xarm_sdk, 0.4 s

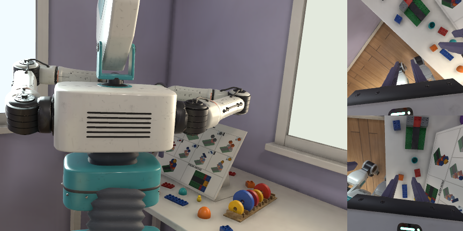R 358 -208 145, 0 0 -100, 35 -94 0, 46. L 342 -33 176, 0 0 -100, -24 -97 0, 41. Base. Camera -997 133 584, 94 -28 -19, -27 -96 7
right.set_servo_cartesian([358.4, -208.4, 144.7, -180.0, 0.0, 20.6])
right.set_gripper_position(307)
left.set_servo_cartesian([341.7, -33.2, 175.9, -179.8, 0.0, -13.9])
left.set_gripper_position(269)
base.move(0.0, 0.0, 0.0)

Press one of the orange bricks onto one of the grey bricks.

right.set_servo_cartesian([359.0, -206.6, 144.8, -180.1, 0.1, 20.6])
left.set_servo_cartesian([341.8, -31.9, 176.0, -180.0, 0.0, -13.9])
base.move(0.0, 0.0, -4.2)
